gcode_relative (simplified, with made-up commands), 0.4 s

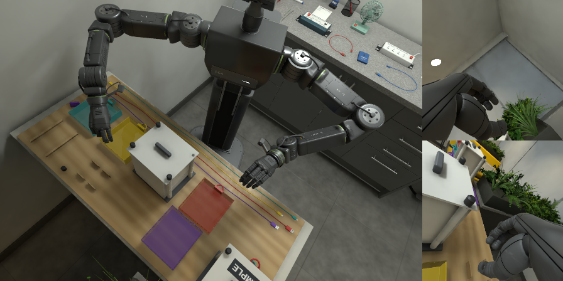R 519 -344 206, 12 8 -99, 86 49 14, 28, tips 12 19 105, 20 60 105, 6 60 105, -8 34 55, -18 32 50. L 546 146 281, 75 -44 -50, -43 25 -86, 26, tips 13 -20 104, 17 -59 105, 3 -58 105, -10 -59 102, -23 -61 92. Base. Camera 890 41 1010, -52 -4 -85, -30 94 14

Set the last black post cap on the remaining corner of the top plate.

T1 G91 G1 X53.2 Y-77.5 Z-56.2 A-1.8 B3.3 C-22.2 S27.5
T2 G91 G1 X0.0 Y0.0 Z0.0 A0.0 B0.0 C0.0 S26.0
